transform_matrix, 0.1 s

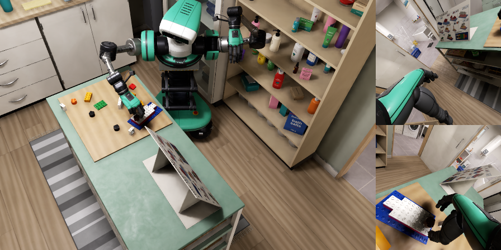R 662 -244 101, -1 0 -100, 68 74 0, 60, tips 15 9 124, 24 84 125, 6 84 125, -10 41 62, -22 40 55. L 423 278 278, 1 0 -100, -100 0 -1, 96, tips 15 12 123, 21 -106 124, 4 -106 125, -13 -107 122, -28 -104 102. Base. Camera 1824 -59 1412, -63 5 -78, 6 100 1
right matrix: -0.736 0.677 -0.005 0.662 0.677 0.736 0.003 -0.244 0.006 -0.001 -1.000 0.101; gripper: 0.060; thumb: 0.015 0.009 0.124; index: 0.024 0.084 0.125; middle: 0.006 0.084 0.125; ring: -0.010 0.041 0.062; little: -0.022 0.040 0.055
left matrix: 0.002 -1.000 0.008 0.423 -1.000 -0.002 0.004 0.278 -0.004 -0.008 -1.000 0.278; gripper: 0.096; thumb: 0.015 0.012 0.123; index: 0.021 -0.106 0.124; middle: 0.004 -0.106 0.125; ring: -0.013 -0.107 0.122; little: -0.028 -0.104 0.102
base: 0.000 0.000 0.000

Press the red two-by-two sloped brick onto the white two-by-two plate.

right matrix: -0.735 0.677 -0.007 0.662 0.677 0.736 0.002 -0.245 0.007 -0.004 -1.000 0.102; gripper: 0.062; thumb: 0.015 0.008 0.125; index: 0.024 0.086 0.125; middle: 0.006 0.085 0.125; ring: -0.010 0.041 0.064; little: -0.021 0.039 0.057
left matrix: 0.002 -1.000 0.007 0.424 -1.000 -0.002 0.003 0.278 -0.003 -0.007 -1.000 0.278
